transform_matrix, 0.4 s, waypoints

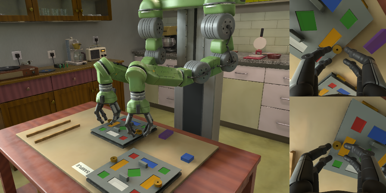R 484 -139 53, 0 0 -100, -42 91 0, 31, tips 19 -23 146, 18 23 146, -18 23 146, -18 -23 146. L 481 61 50, 0 0 -100, -67 75 0, 31, tips 18 24 147, 18 -24 147, -18 -24 147, -18 23 146. Base. Camera 1101 660 480, -71 -64 -30, -66 75 -3
right matrix: -0.909 -0.417 0.002 0.484 -0.417 0.909 -0.004 -0.139 0.000 -0.004 -1.000 0.053; gripper: 0.031; thumb: 0.019 -0.023 0.146; index: 0.018 0.023 0.146; middle: -0.018 0.023 0.146; ring: -0.018 -0.023 0.146
left matrix: -0.745 -0.667 0.005 0.481 -0.667 0.745 0.002 0.061 -0.005 -0.001 -1.000 0.050; gripper: 0.031; thumb: 0.018 0.024 0.147; index: 0.018 -0.024 0.147; middle: -0.018 -0.024 0.147; ring: -0.018 0.023 0.146
base: 0.000 0.000 0.000

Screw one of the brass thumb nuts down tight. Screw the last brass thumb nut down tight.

right matrix: -0.177 -0.984 0.001 0.470 -0.984 0.177 -0.003 -0.129 0.003 -0.002 -1.000 0.053
left matrix: 0.120 -0.993 0.004 0.465 -0.993 -0.120 0.002 0.066 -0.001 -0.004 -1.000 0.051; index: 0.018 -0.023 0.146; middle: -0.018 -0.023 0.146
